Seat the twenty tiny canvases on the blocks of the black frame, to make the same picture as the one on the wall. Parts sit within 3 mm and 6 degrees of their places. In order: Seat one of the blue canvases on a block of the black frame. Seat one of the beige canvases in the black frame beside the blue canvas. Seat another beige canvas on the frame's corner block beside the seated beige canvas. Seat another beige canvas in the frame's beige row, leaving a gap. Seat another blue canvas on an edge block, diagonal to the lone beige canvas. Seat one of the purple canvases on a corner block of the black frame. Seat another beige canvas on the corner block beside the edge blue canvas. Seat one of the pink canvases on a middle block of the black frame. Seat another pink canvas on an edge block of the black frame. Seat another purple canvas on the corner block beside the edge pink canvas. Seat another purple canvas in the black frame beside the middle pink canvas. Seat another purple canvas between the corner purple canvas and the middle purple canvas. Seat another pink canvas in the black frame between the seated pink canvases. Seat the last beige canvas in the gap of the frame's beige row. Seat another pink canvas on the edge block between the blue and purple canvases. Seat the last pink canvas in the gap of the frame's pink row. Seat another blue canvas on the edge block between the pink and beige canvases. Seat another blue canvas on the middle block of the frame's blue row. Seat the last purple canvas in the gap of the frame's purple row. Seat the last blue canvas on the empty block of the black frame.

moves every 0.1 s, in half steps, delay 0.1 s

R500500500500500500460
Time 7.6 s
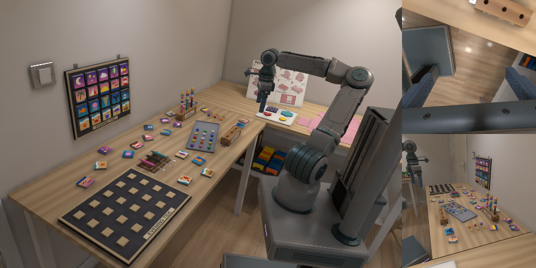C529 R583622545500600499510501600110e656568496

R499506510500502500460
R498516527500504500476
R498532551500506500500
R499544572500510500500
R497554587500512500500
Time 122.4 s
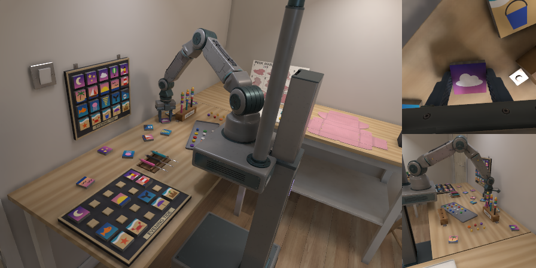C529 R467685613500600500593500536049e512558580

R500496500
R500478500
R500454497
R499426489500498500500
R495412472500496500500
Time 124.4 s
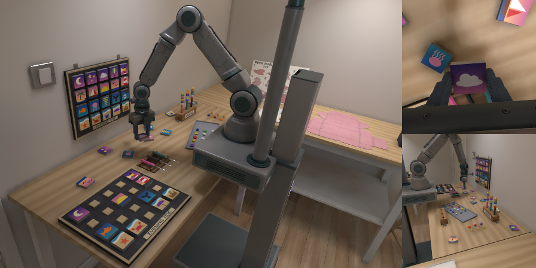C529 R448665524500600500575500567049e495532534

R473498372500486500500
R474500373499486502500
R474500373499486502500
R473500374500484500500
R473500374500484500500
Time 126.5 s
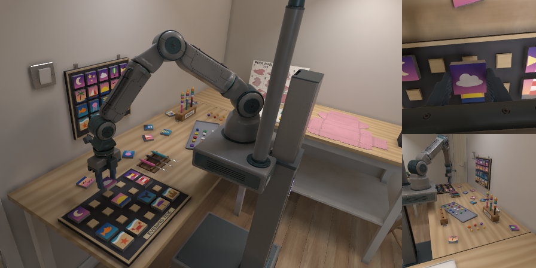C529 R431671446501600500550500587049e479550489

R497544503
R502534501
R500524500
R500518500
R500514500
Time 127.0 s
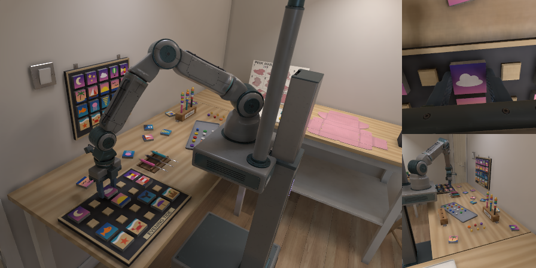C529 R431680447501600500550500587049e475556487

hold
hold
hold
R499500502500500500510
R500500500502500501506
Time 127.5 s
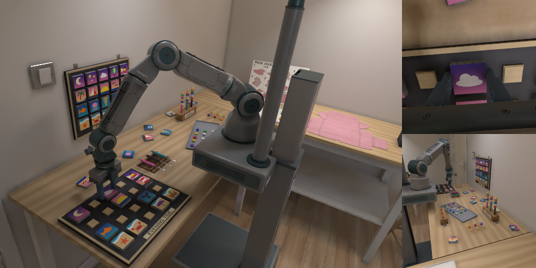C529 R431682447500600500550500587053e475558486

hold
hold
hold
hold
R502478501
R499454504e509472521
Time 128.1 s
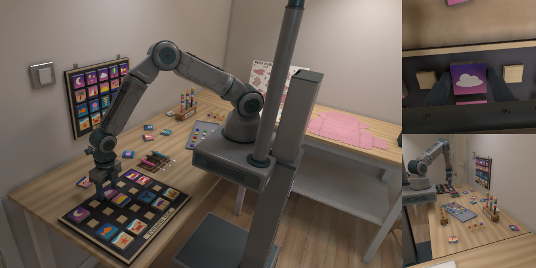C529 R431682447500600500550500586055e475558486

R494428519
R489420541498498499515
R477440573498496499500
R467470603500496500500
R463492621501496498500
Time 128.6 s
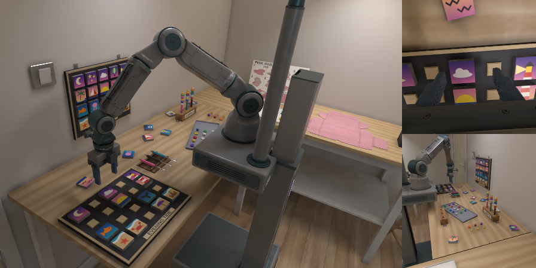C529 R428666454500600499549501587070e479548495

R462498622500496500500
R462500622500496500500
R463500624500496500500
R463500624500496500500
R462500622502496501500
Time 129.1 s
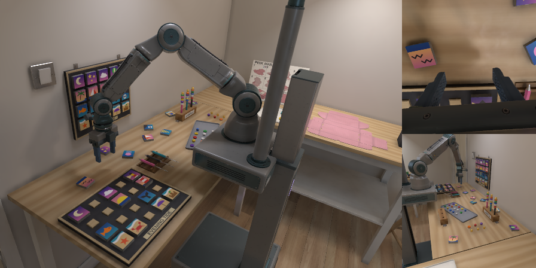C529 R419665486500600499546500589070e478548514

R463502621502496501500e499524570
R465508612500496500500
R471526593
R480546567500498500500
R489554535
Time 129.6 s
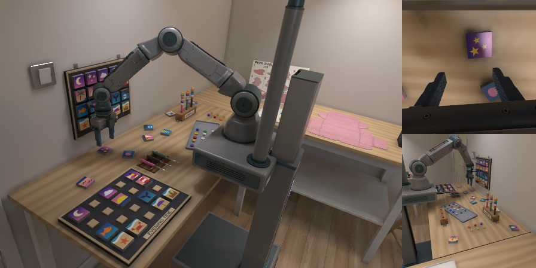C529 R409667516500600499543501590070e477554531

R495550515
R499534504
R500520500
hold
hold
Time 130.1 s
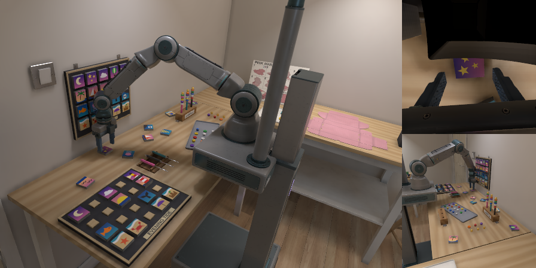C529 R408678520500600499542501591070e474562533

R500500500
hold
R500504500
R499518502
R499532504
R499532504
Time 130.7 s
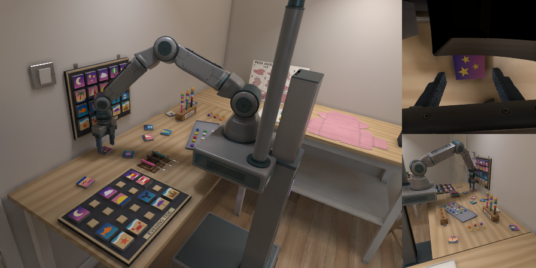C529 R408680520500600500542501591070e473563533

R500520503
R500510500
hold
hold
hold
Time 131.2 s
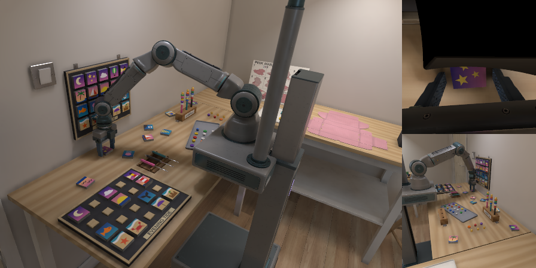C529 R408685521500600500542500591070e472567533

R502498501500500500473
hold
hold
hold
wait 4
R500492500
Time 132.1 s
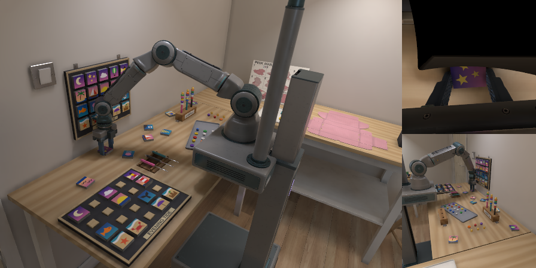C529 R408685521500600500542500591049e472567533

R500478500
R500460500
R501442498500502500500
R503432484500508500500
R506428465501518498500e518452481
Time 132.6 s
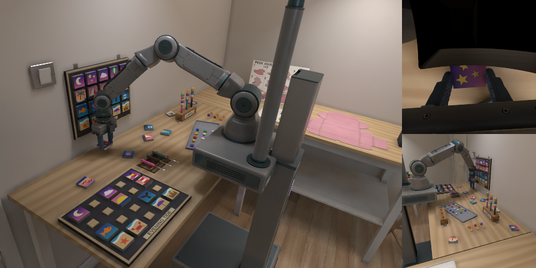C529 R408675521500600500543501590049e474562533

R510444435501532498500
R514468407500548500500
R518488384500558500500
R520496375500564500500
R520498372499566502500
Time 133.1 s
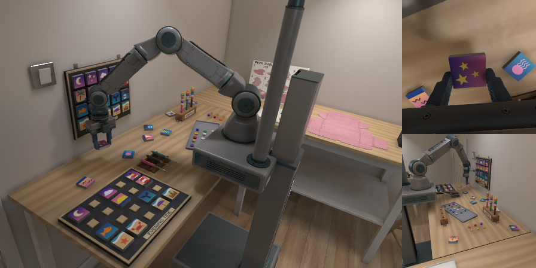C529 R411665499500600500574500567049e477551520

R520498372499568502500
R520500372500568500500
R520500372500566500500
R521500371499566502500
R522500372499568502500
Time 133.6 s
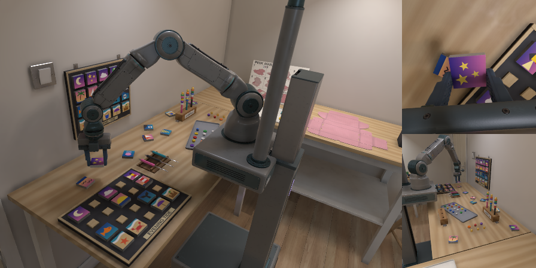C529 R416665466500600500599500514049e477550495

R520502378500566500500e514518415
R518502384500562500500
R515506400499554502500
R513510419497542500500
R508512447498528499500
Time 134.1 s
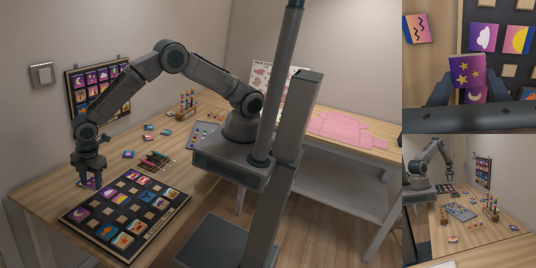C529 R420666436500600500592501461049e482554472

R505510470500516500500
R503504484499508502500
R502500494500504500500
R500500500500502500500
hold
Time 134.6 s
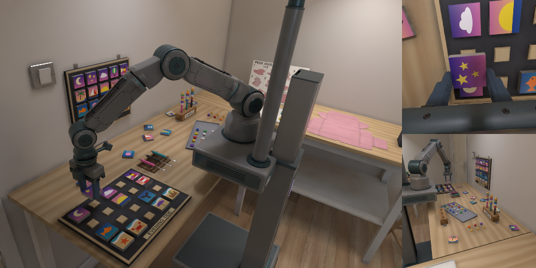C529 R421668430500600500587500450049e483557466

hold
hold
R502518501
R502538504500498500500
R502548504
R500544503
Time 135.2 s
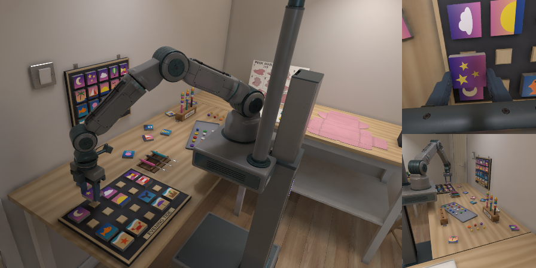C529 R422672430500600500587500450049e482559466

R500534500
R500524500
R500518500
R500514500
R500508500
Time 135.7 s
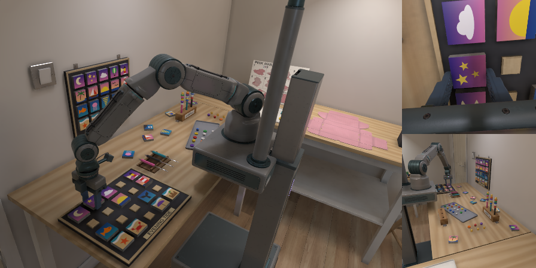C529 R422680430500600500587500451049e480565465

hold
hold
hold
R500498500500500500510
R500498500500500500506
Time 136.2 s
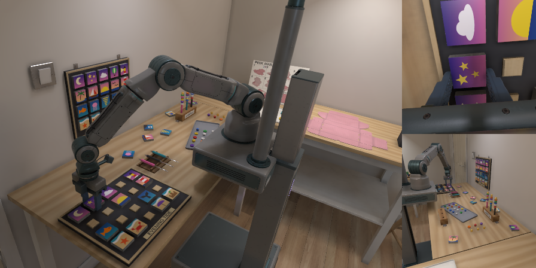C529 R422681430500600500587500451050e480566465

R500500500
hold
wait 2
R500480500
R500458503
R494432513500498500500
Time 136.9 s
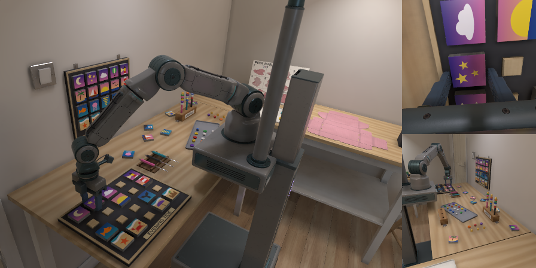C529 R422680430500600500587500451055e480565465

R487424528500496500514
R468442557500492500500
R454468582501490498500e479488558
R444488597501488498500
R445500598500488500500
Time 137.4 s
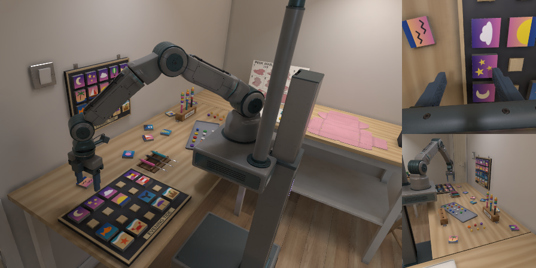C529 R416666441500600500589500455069e480556473

R450518589500488500500
R458536577500490500500
R473552550500492500500
R488556524
R497542503
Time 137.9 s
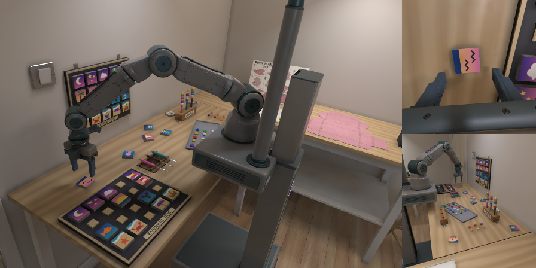C529 R404672462500600500593500464069e473563485

R500526500
R500510500
hold
hold
R502518501
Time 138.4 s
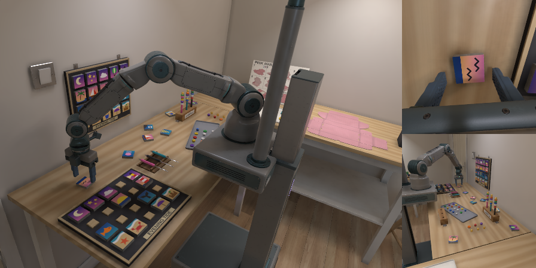C529 R404678462500600500593500465069e471567485

R503534505
R502536504
R500522503
R500510500
hold
